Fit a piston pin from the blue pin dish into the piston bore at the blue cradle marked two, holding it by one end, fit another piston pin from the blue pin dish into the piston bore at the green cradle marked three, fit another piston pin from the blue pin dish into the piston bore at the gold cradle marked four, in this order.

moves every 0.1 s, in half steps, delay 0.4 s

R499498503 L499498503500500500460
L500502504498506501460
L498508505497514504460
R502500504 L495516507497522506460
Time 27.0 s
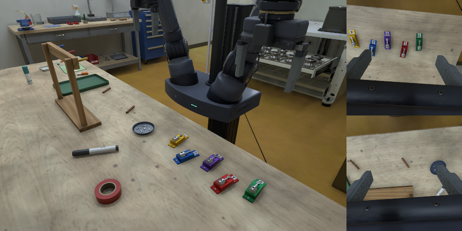C530 R476533462500600500564500423110e484487539 L550544363500600500564500423110e581492435

L490522510495530507460
L485528515494536510460
L480528518495538512460
L475528520495538512467
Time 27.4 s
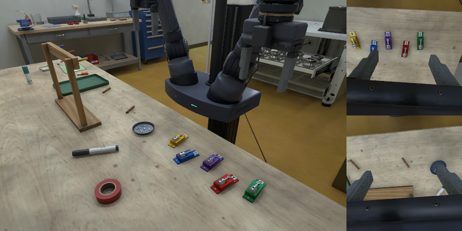C530 R476533462500600500564500423110e484487539 L550545363498600499559500419078e582491436

L469528523495538512500
L466528525495538512500
L460528528498538513500
L457530530499538512500
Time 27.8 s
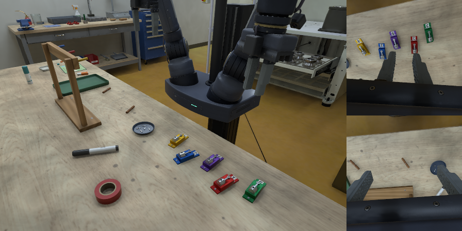C530 R476533462500600500564500423110e484487539 L547551366491600497537501407021e584490439

L456530532499538512500
L453530534499538512500
L451528535500536513500
L445528538502538512500
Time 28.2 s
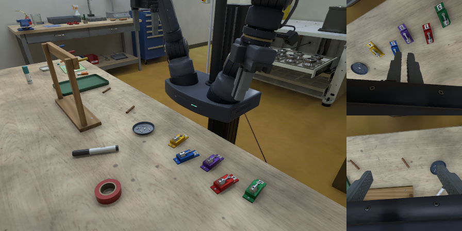C530 R476533462500600500564500423110e484487539 L539558370482598498511500401009e585490441

L445528538502538512500
L444530539504538512500
L445530536504536512500
L444528539504536512500
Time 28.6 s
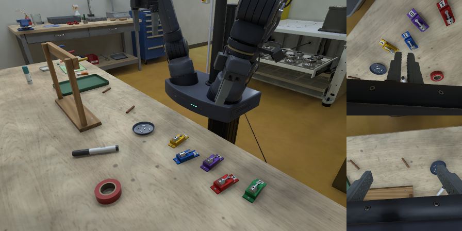C530 R476533462500600500564500423110e484487539 L529564377474596504484500401009e585490440

L444528539504538512500
L440528541506538511500
L441528538507538510500
L443528537507536510500
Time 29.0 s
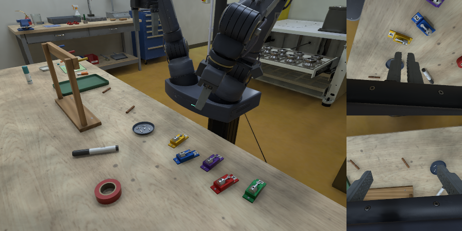C530 R476533462500600500564500423110e484487539 L518571384469594515458500409009e582491436

L445528538507536510500
L445528538509538509500
L446528535508538507500
L448530534510538506500
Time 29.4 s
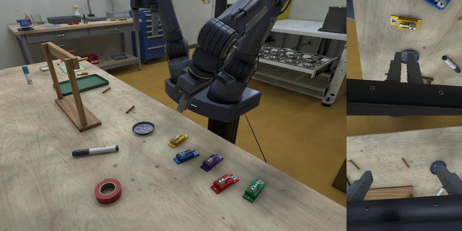C530 R476533462500600500564500423110e484487539 L505577392468591528435500424009e577495429

L452528533510536506500
L455528531510536506500
L455528531510538506500
L459528529510538506500
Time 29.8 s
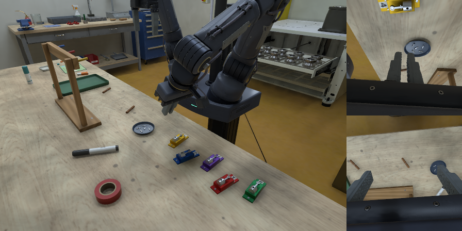C530 R476533462500600500564500423110e484487539 L494583399473587541417500444009e569500420

L464526526511536503500
L467526524511536503500
L470528520513538502500
L475528518512538501500
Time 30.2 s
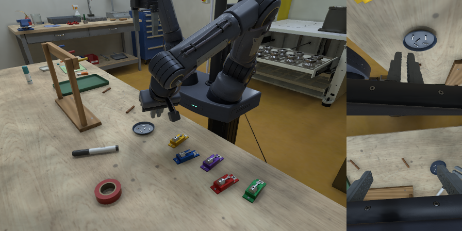C530 R476533462500600500564500423110e484487539 L485589405482582554405500468009e558509412

L481526515512538501500
L486524512509534500500
L492522506509530500500
L496516505506524499500
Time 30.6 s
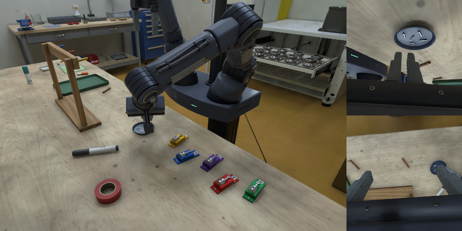C530 R476533462500600500564500423110e484487539 L478595409496577564400500494009e547520406

L499512503506518499500
L500506504504512498500
L501504502502506499500
L501500502
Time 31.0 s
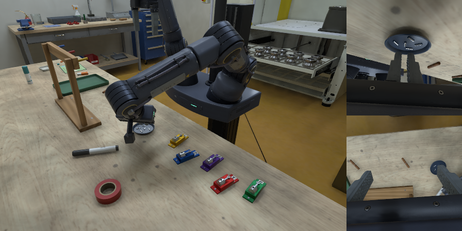C530 R476533462500600500564500423110e484487539 L475600411511573568401500516009e536531404

hold
hold
hold
hold
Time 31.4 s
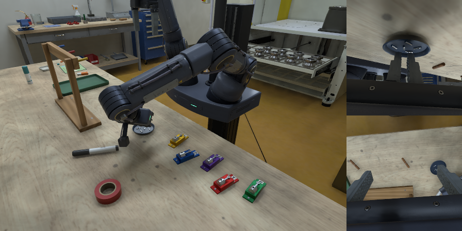C530 R476533462500600500564500423110e484487539 L475602411518571568403500525009e531535404

hold
L502498504500502500500
hold
L502498504
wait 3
L503502501
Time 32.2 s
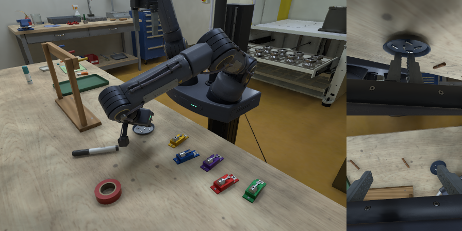C530 R476533462500600500564500423110e484487539 L475602411518571568403500526009e531535404

L502506499
L502510499
L503508501
L501506502
L501504502
hold
L501502502
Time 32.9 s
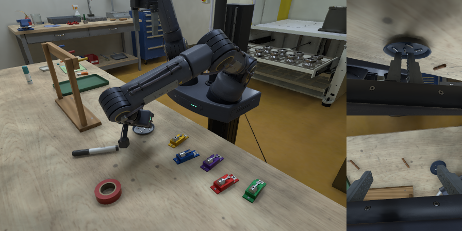C530 R476533462500600500564500423110e484487539 L475602411518571568403500526009e531536404

hold
L501502502
L501498502
hold
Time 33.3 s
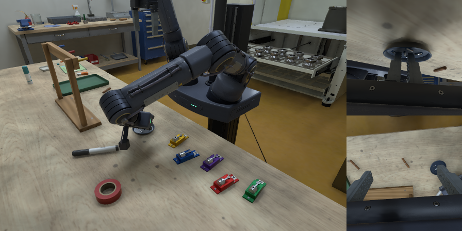C530 R476533462500600500564500423110e484487539 L475604411518571568403500526009e531536404

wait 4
L501498502500500500497
hold
hold
hold
L501500502500500500497
hold
hold
L501500502500500500505
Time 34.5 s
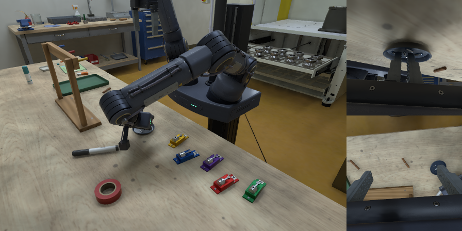C530 R476533462500600500564500423110e484487539 L475604411518571568403500526003e531537403

hold
hold
hold
hold
hold
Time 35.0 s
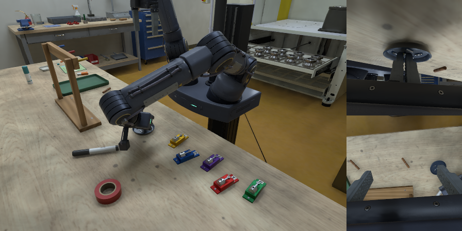C530 R476533462500600500564500423110e484487539 L475604411519570569403500526003e531537403

L502492504490496503500
L503486501482490505500
L507478496474486507500
L513476491470484507500
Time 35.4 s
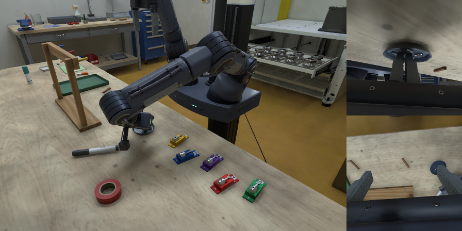C530 R476533462500600500564500423110e484487539 L475604411519570569403500526003e531537403

L517472484464484505500
L521474480464482505500
L524476473463482504500
L527478470465482503500
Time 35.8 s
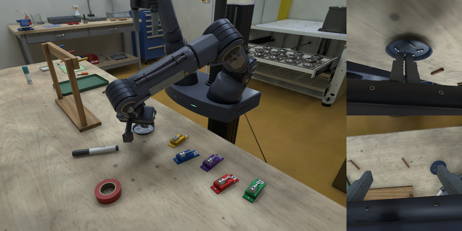C530 R476533462500600500564500423110e484487539 L476602410511579560402500519003e535529405

L530480466464482501500
L532480463464482501500
L535482459463482499500
L537484458462484497500
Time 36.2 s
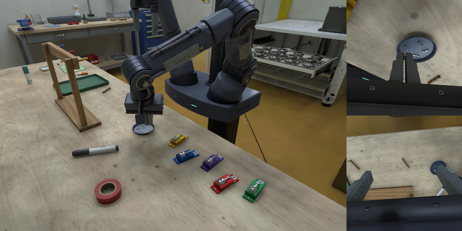C530 R476533462500600500564500423110e484487539 L481597405502592539400500506003e545515410

L537488458464484496500
L537490455463482495500
L537492455463482495500
L536494456465482494500
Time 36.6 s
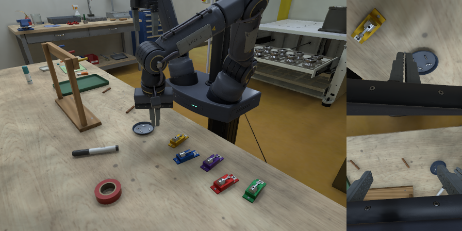C530 R476533462500600500564500423110e484487539 L487593397499599515400499493003e553505417

L535496459464482492500
L533500460464482492500
L530502463465482489500
L531504465467482488500
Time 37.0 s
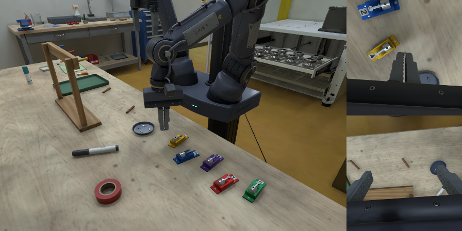C530 R476533462500600500564500423110e484487539 L493592389501600492401500483003e557499424

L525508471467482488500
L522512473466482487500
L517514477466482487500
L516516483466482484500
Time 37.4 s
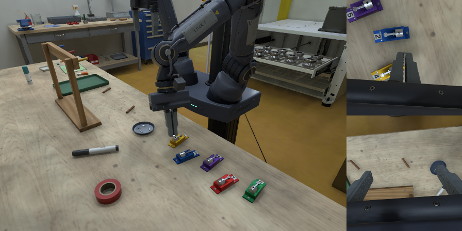C530 R476533462500600500564500423110e484487539 L500592380509594468405499470003e556497428

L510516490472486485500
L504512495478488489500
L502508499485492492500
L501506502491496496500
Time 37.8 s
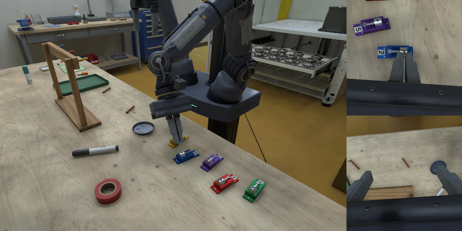C530 R476533462500600500564500423110e484487539 L505595373524581447410499457003e548498430

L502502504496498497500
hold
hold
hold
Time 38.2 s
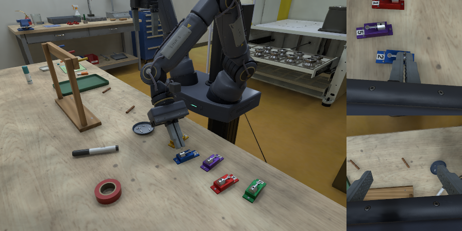C530 R476533462500600500564500423110e484487539 L506598372534571439413499450003e538501431

L502500499494500497500
L502502499486500491500
L502504499483500489500
L502504499483500489500
L502502499489500492500
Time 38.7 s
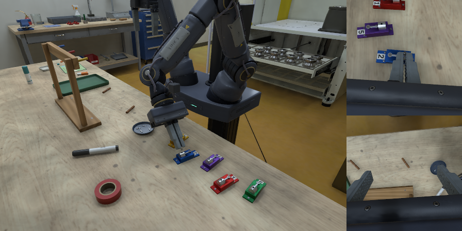C530 R476533462500600500564500423110e484487539 L506598372535570438414499450003e536502432

L500500500494500497500
hold
hold
hold
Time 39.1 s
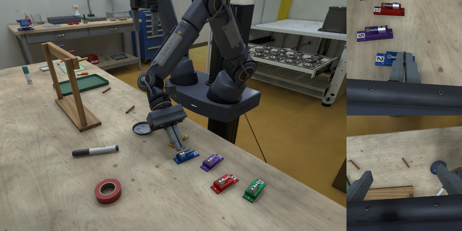C530 R476533462500600500564500423110e484487539 L506599372540560431413500450003e530504433

L501500502
L503502501
hold
L503502501
hold
L501500502
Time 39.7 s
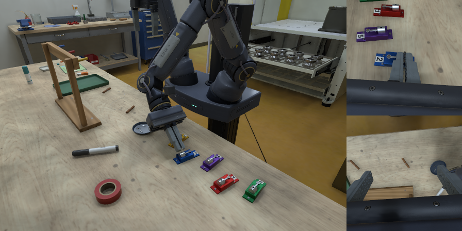C530 R476533462500600500564500423110e484487539 L506599371541559430414500450003e529505434

L501500502
L501502502
hold
L501504502
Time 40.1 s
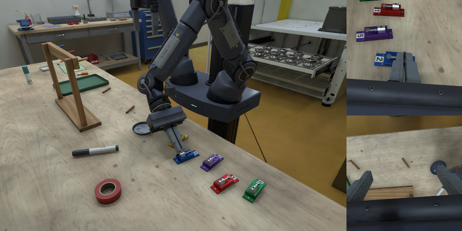C530 R476533462500600500564500423110e484487539 L506600371541559430414500450003e528505433

L501498502
hold
hold
hold
hold
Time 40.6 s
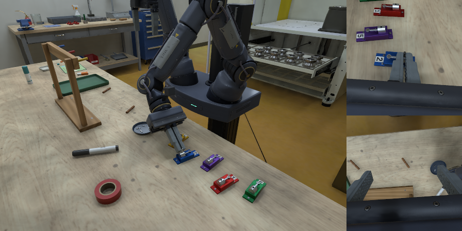C530 R476533462500600500564500423110e484487539 L506600371541558430414500450003e528505433

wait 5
L501500502
hold
hold
L501502502
L501504502
hold
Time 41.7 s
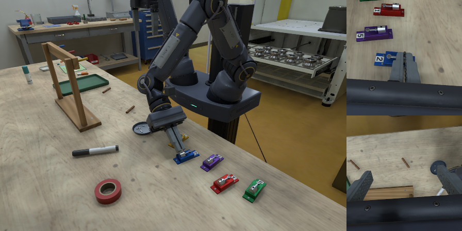C530 R476533462500600500564500423110e484487539 L506600371541559430414500450003e528505433

L501498502
hold
hold
hold
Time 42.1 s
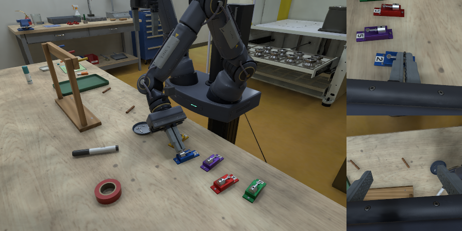C530 R476533462500600500564500423110e484487539 L506600371541558430414500450003e528505433

hold
hold
hold
hold
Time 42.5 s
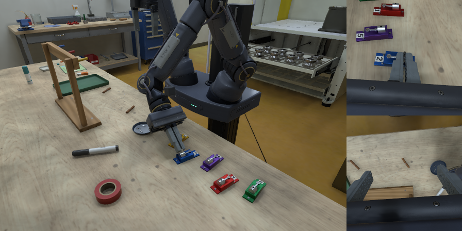C530 R476533462500600500564500423110e484487539 L506600371541559430414500450003e528505433

hold
L500500500
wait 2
L501500502
L501502502
hold
L501502502
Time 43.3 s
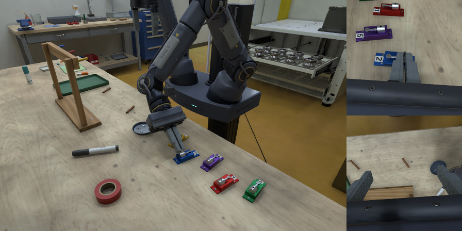C530 R476533462500600500564500423110e484487539 L506600371541559430414500450003e528505433

hold
hold
hold
L503500501500500500510
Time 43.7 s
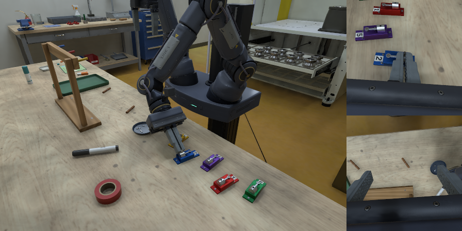C530 R476533462500600500564500423110e484487539 L506600371541559430414500450003e528506433

L503500501500500500506
hold
hold
hold
hold
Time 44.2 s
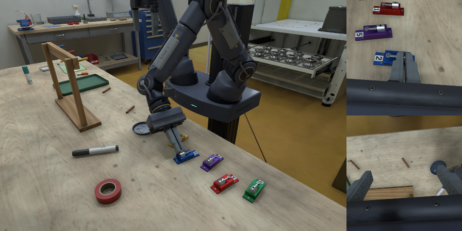C530 R476533462500600500564500423110e484487539 L506601371541559430414500450003e528506433

hold
hold
hold
L501494502507496505500
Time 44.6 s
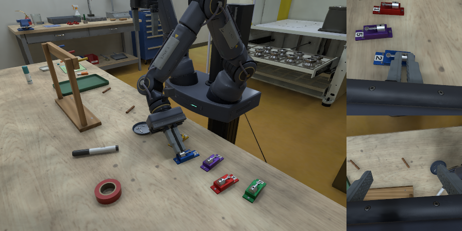C530 R476533462500600500564500423110e484487539 L506601371541559430413500450008e528506433

L498488505516492509500
L494482510524488515500
L490480515527486517500
L485478519529484521500
L484480525529484521500
L477484530528484523500
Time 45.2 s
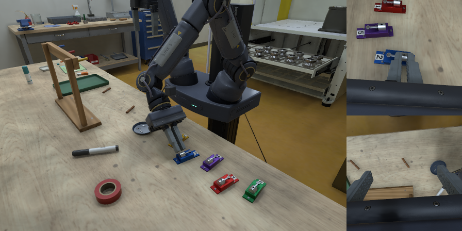C530 R476533462500600500564500423110e484487539 L506600372541563434415500448008e530505432

L473486535528484523500
L472488537527484524500
L470490541527484526500
L469492544525484525500
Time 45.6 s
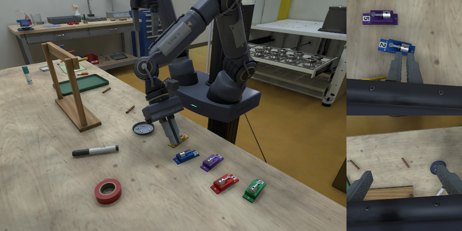C530 R476533462500600500564500423110e484487539 L503596375537580452421500439008e538502430

L467494545525484525500
L466496547526484527500
L466498547524484528500
L465500550522484529500
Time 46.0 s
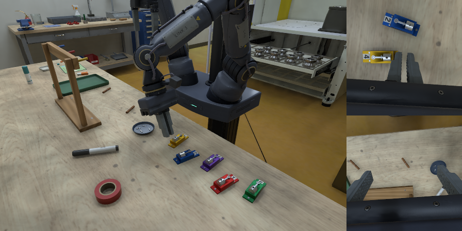C530 R476533462500600500564500423110e484487539 L497594383526593473428500430008e544501427

L465502548522484529500
L466504547522484529500
L465504546521484532500
L470506545520484533500
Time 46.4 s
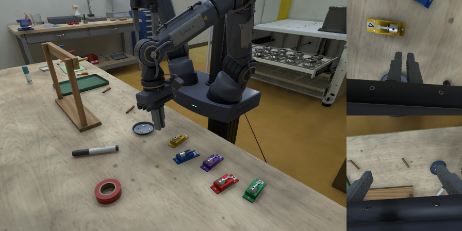C530 R476533462500600500564500423110e484487539 L489593393507600494438500422008e548500426

L471508543519484531500
L473508539517484532500
L474510536518484534500
L477512533516484534500
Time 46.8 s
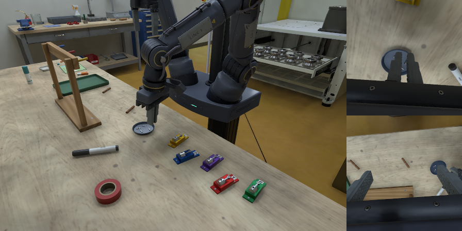C530 R476533462500600500564500423110e484487539 L482594402486599509447500415008e553499425

L479514529516484534500
L485516524513484534500
L492516518512486532500
L495514512511488528500
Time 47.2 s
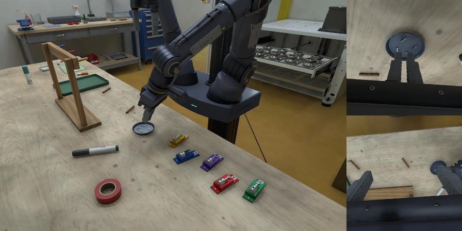C530 R476533462500600500564500423110e484487539 L477596409466593517456500410008e559499423

L497510506508490523500
L500508504505492518500
L501502502503496510500
hold
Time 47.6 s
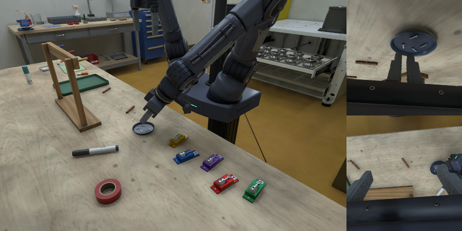C530 R476533462500600500564500423110e484487539 L473600414441578521467500406008e565503417

L499498503501500502500
hold
hold
L501500502
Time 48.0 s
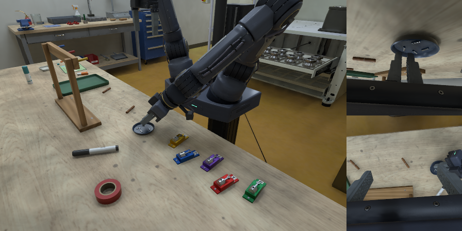C530 R476533462500600500564500423110e484487539 L473602414433571520472500404008e571508410

L501504502
L500506504
L500508504
L500508504
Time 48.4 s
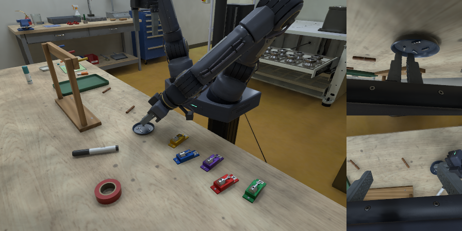C530 R476533462500600500564500423110e484487539 L473602414432571521472501404008e572509410

L501508502
L501504502
L501502502
hold
